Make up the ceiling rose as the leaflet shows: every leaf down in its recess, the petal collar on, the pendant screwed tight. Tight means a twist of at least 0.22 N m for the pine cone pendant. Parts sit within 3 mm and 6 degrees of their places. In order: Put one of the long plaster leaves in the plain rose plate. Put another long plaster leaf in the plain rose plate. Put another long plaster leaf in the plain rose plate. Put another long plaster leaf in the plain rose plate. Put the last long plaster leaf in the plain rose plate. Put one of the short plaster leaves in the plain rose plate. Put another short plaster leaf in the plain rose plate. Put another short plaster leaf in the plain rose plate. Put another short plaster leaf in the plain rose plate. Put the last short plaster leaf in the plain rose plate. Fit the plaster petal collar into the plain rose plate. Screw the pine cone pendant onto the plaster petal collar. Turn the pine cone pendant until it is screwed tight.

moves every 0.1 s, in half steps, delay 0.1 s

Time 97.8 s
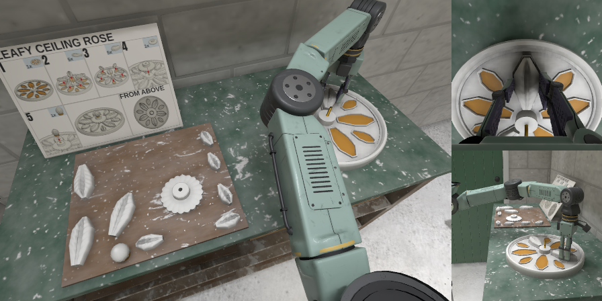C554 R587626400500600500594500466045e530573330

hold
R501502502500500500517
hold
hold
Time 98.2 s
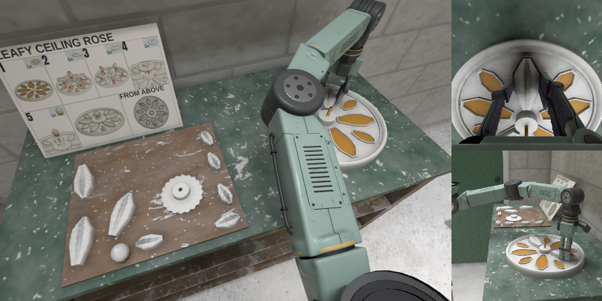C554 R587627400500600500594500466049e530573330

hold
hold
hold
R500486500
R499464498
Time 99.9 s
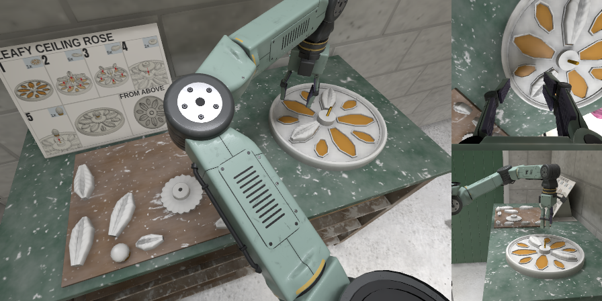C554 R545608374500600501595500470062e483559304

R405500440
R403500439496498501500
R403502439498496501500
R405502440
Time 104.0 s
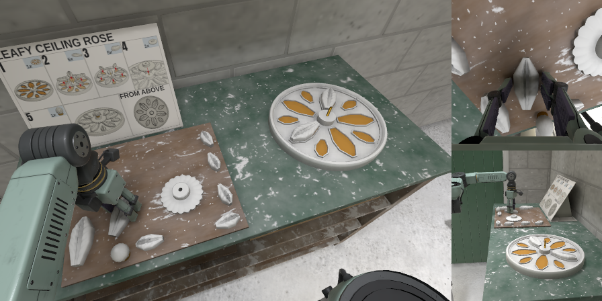C554 R435629304500600500599500484047e456576216

R500500500500500500460
R500500500500500500490
R500500500500500500490
R500500500500500500490
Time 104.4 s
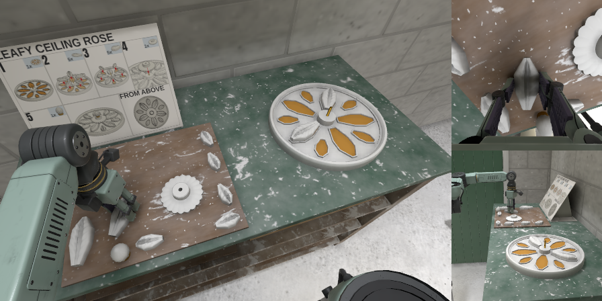C554 R435629304500600500599500484045e456576216

R500496500
R500478500
R503452501
R514426510500498500500
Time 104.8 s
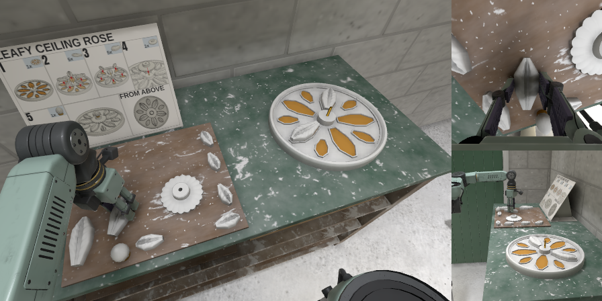C554 R435625304500600501599500484045e457573216

R528410521498496501500
R552424538498488501500
R573446552500482500500
R586474561499478498500
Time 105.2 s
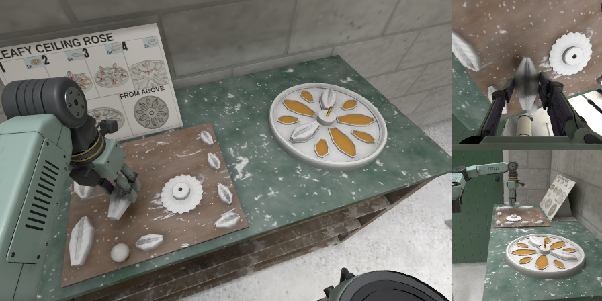C554 R445609311499600500600501492045e458564223

R590488564499478498500
R590498566500478500500
R590500566502478499500
R590500566502476499500e493504569
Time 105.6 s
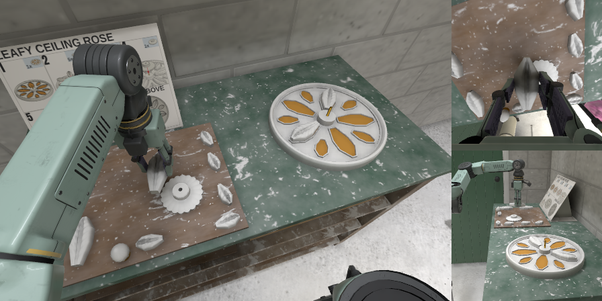C554 R464608324499600500600501508045e458558235

R592500565502476499500e495506577
R593500567500476500500e503496581
R590500564499476498500e506498584
R590498564501478497500e506510586
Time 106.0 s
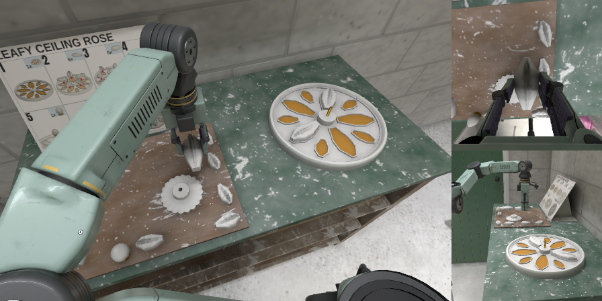C554 R481608336499600499597501523045e458558248

R590500564502478499500e515502588
R590500566500478500500e524494589
R590500564500476500500e525508593
R592500565502476499500e530512593
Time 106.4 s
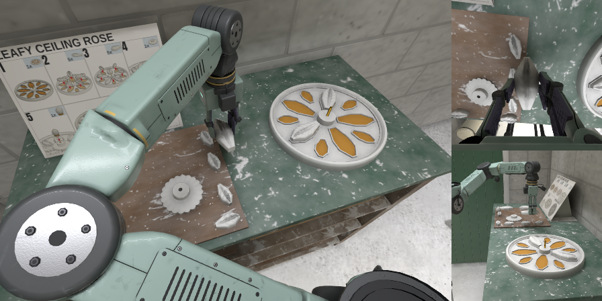C554 R499608350500600499592500539045e461558266

R590500566502478499500
R593498567502478499500
R592500565502476499500
R592500565503476501500e556506585
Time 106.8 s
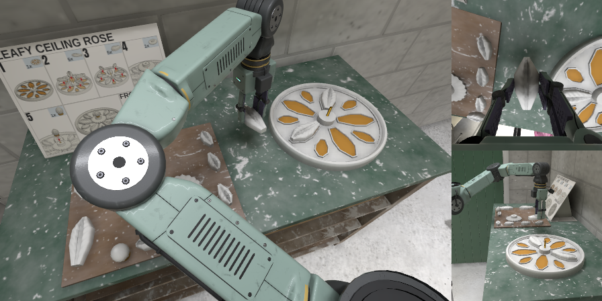C554 R521608365500600499583500556045e472558290

R590500566502476499500e559522588
R590500564502478499500e566518582
R590500564500478500500
R590506564503478501500
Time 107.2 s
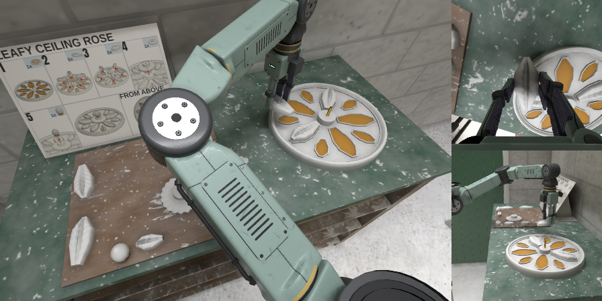C554 R540608379500600499572501569045e487561308

R585514563502478499500
R574534556502482499500
R560552544502486499500
R536554526
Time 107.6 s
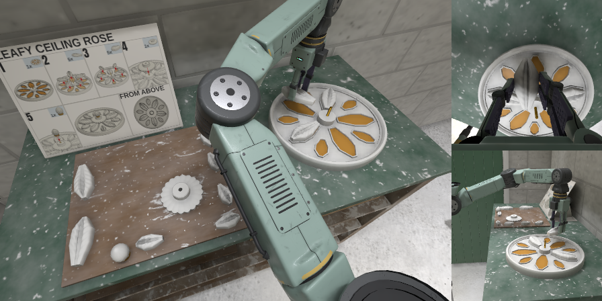C554 R555613389500600499563501578045e500562317

R514544512502498499500
R501524504
hold
hold
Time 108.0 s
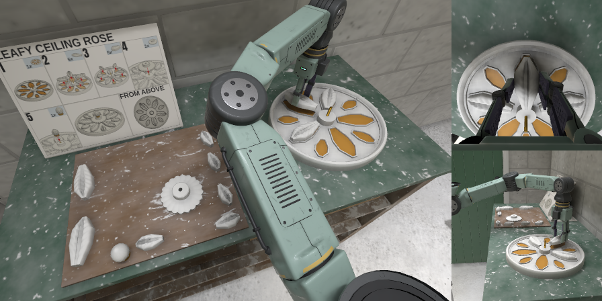C554 R558621392500600500561500579045e503567321

hold
R498512501
R498522501
R500524500
R500516500
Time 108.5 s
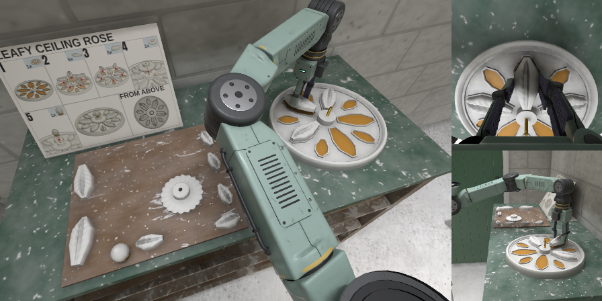C554 R558624392500600500561500579045e502568321

R499512498
R499512498
hold
hold
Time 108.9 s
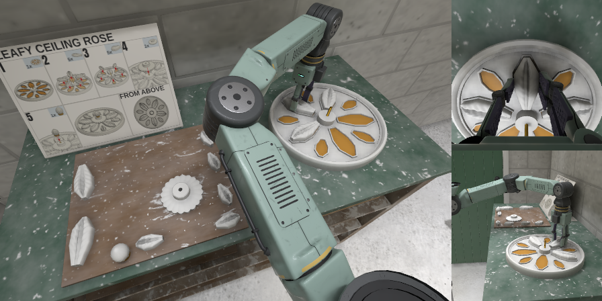C554 R558626392500600500561500579045e502569321

hold
R501502502500500500517
hold
hold
hold
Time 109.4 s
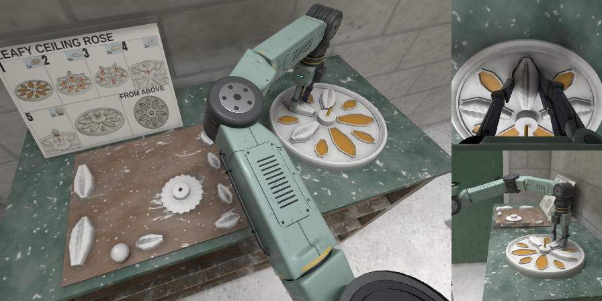C554 R558627392500600500561500579050e502569321

hold
hold
R499486498
R497464499
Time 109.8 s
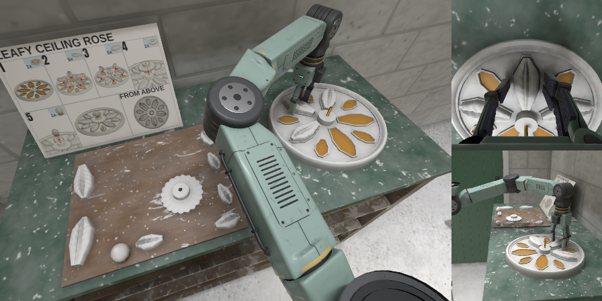C554 R558627392500600500561500579062e502569321

R487440493
R468422485
R442426474500504500500
R420448465500508500500
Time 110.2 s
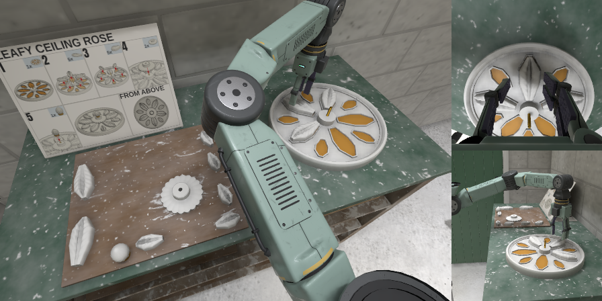C554 R554613390500600501562500579062e499562316

R403472457498510501500
R400490456498510501500
R398498455498510501500
R396500455500510500500
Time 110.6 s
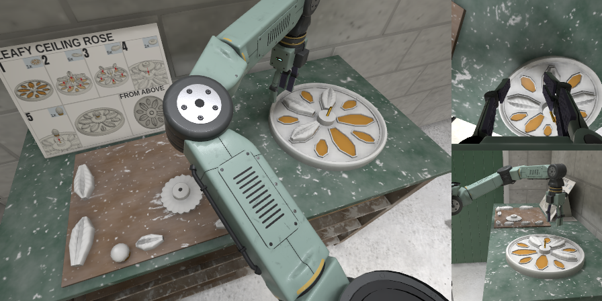C554 R534608381500600501567500574062e483560304

R395502454498510501500
R397502453498510501500
R398500455497510499500e446514435
R398500455498510501500e450516436
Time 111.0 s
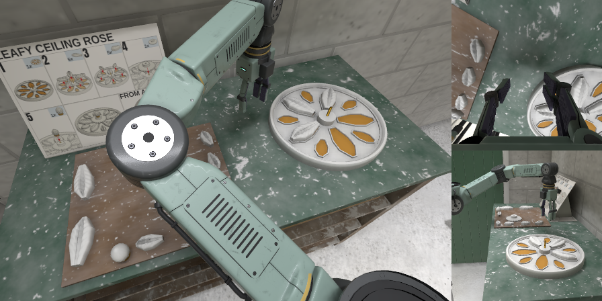C554 R515608373500600501572500570062e473560293

R398500455498510501500
R395500454500510500500
R395500454500510500500
R399500454498510501500
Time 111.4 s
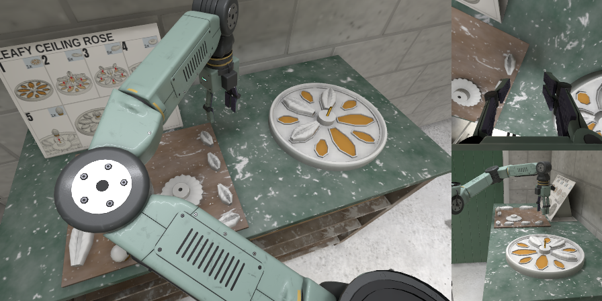C554 R491608362500600501577499563062e462564275

R398500455498510501500
R395500454500510500500
R398500455501510502500
R398500455499508503500
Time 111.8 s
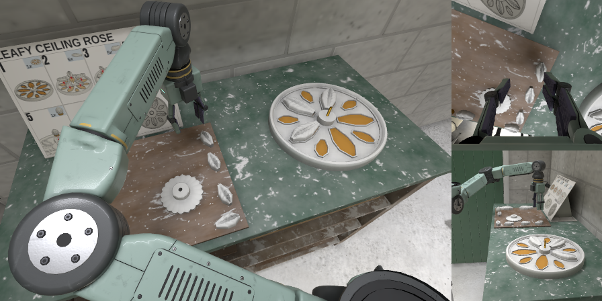C554 R469608352501600501582499557062e457566263

R398500455498510501500
R398500455500510500500
R395500454500510500500
R399500454501510502500
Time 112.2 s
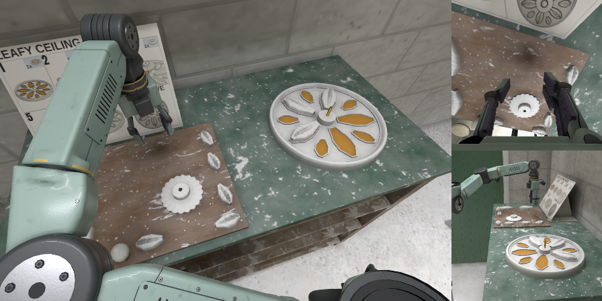C554 R450608344500600500585499552062e455568256

R398500455499510503500
R395500454499510503500
R400502456500510500500
R398504455501510502500
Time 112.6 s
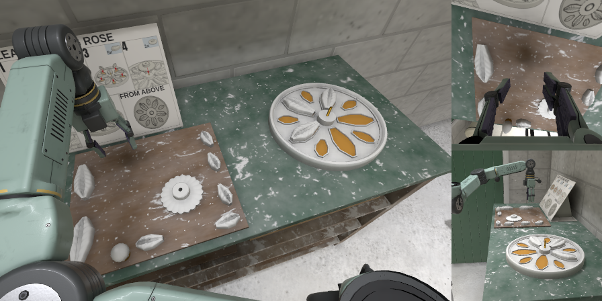C554 R426608333500600500589500545062e454570250

R402512456501508502500
R408526460499508503500
R430536470
R459540484501504502500
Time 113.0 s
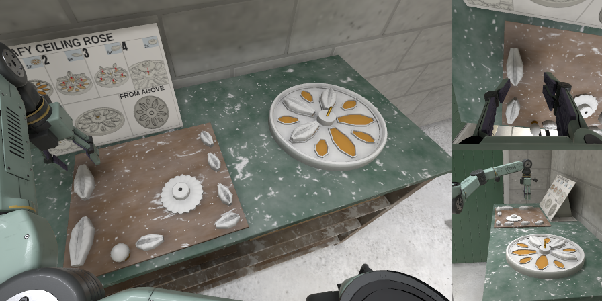C554 R408610325500600500592499540062e453571250

R484532495501502502500
R496516499
hold
hold
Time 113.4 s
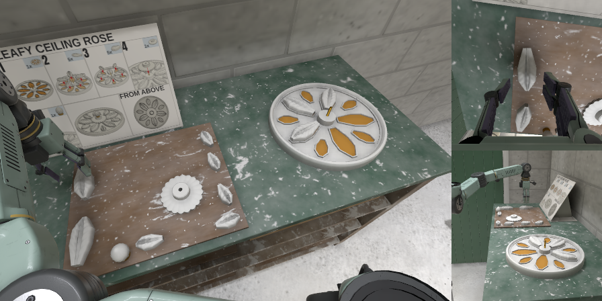C554 R403617323500600500592500538062e452574250

hold
R500518500
R500536500
R500548500
